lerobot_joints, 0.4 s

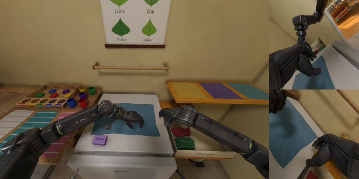R joints 45 56 -52 125 40 -71 46, 495 -175 193, 8 2 -100, 96 26 9, 45, tips 13 10 105, 18 68 106, 4 68 105, -11 69 102, -23 71 92. L joints 59 39 -67 110 -84 51 146, 434 -8 211, -1 -32 -95, 0 95 -32, 34, tips 12 -16 104, 18 -63 105, 3 -63 106, -11 -63 102, -23 -65 92. Torso joints 715. Base. Head 0 34. Camera 142 4 663, 82 0 -57, 0 -100 0
{"right_j1.pos": 44.6, "right_j2.pos": 55.9, "right_j3.pos": -52.0, "right_j4.pos": 125.5, "right_j5.pos": 39.8, "right_j6.pos": -71.5, "right_j7.pos": 46.0, "right_grip.pos": 56, "right_thumb_x.pos": 12.5, "right_thumb_y.pos": 10.4, "right_thumb_z.pos": 104.7, "right_index_x.pos": 18.0, "right_index_y.pos": 68.1, "right_index_z.pos": 105.6, "right_middle_x.pos": 3.6, "right_middle_y.pos": 68.4, "right_middle_z.pos": 105.4, "right_ring_x.pos": -10.9, "right_ring_y.pos": 68.8, "right_ring_z.pos": 102.2, "right_little_x.pos": -23.5, "right_little_y.pos": 70.9, "right_little_z.pos": 92.1, "left_j1.pos": 58.6, "left_j2.pos": 39.4, "left_j3.pos": -67.0, "left_j4.pos": 109.8, "left_j5.pos": -83.7, "left_j6.pos": 50.7, "left_j7.pos": 145.8, "left_grip.pos": 42, "left_thumb_x.pos": 12.0, "left_thumb_y.pos": -16.1, "left_thumb_z.pos": 104.4, "left_index_x.pos": 18.0, "left_index_y.pos": -62.7, "left_index_z.pos": 105.5, "left_middle_x.pos": 3.4, "left_middle_y.pos": -62.7, "left_middle_z.pos": 105.7, "left_ring_x.pos": -10.8, "left_ring_y.pos": -63.2, "left_ring_z.pos": 102.3, "left_little_x.pos": -23.0, "left_little_y.pos": -64.9, "left_little_z.pos": 92.0, "t1.pos": 714.8, "forward.pos": 0.0, "left.pos": 0.0, "turn_left.pos": 0.0, "pan.pos": 0.0, "tilt.pos": 34.4}

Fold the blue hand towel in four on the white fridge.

{"right_j1.pos": 44.6, "right_j2.pos": 55.9, "right_j3.pos": -52.0, "right_j4.pos": 125.5, "right_j5.pos": 39.8, "right_j6.pos": -71.5, "right_j7.pos": 46.0, "right_grip.pos": 57, "right_thumb_x.pos": 12.6, "right_thumb_y.pos": 10.5, "right_thumb_z.pos": 104.7, "right_index_x.pos": 18.0, "right_index_y.pos": 67.6, "right_index_z.pos": 105.6, "right_middle_x.pos": 3.6, "right_middle_y.pos": 68.6, "right_middle_z.pos": 105.4, "right_ring_x.pos": -10.8, "right_ring_y.pos": 68.3, "right_ring_z.pos": 102.3, "right_little_x.pos": -23.4, "right_little_y.pos": 70.9, "right_little_z.pos": 92.1, "left_j1.pos": 58.6, "left_j2.pos": 39.4, "left_j3.pos": -67.0, "left_j4.pos": 109.8, "left_j5.pos": -83.8, "left_j6.pos": 50.7, "left_j7.pos": 145.8, "left_grip.pos": 42, "left_thumb_x.pos": 12.1, "left_thumb_y.pos": -16.5, "left_thumb_z.pos": 104.4, "left_index_x.pos": 17.9, "left_index_y.pos": -62.5, "left_index_z.pos": 105.4, "left_middle_x.pos": 3.4, "left_middle_y.pos": -62.2, "left_middle_z.pos": 105.6, "left_ring_x.pos": -10.8, "left_ring_y.pos": -62.6, "left_ring_z.pos": 102.3, "left_little_x.pos": -23.0, "left_little_y.pos": -64.7, "left_little_z.pos": 92.0, "t1.pos": 714.8, "forward.pos": -1.0, "left.pos": 15.3, "turn_left.pos": 0.0, "pan.pos": -0.1, "tilt.pos": 34.4}
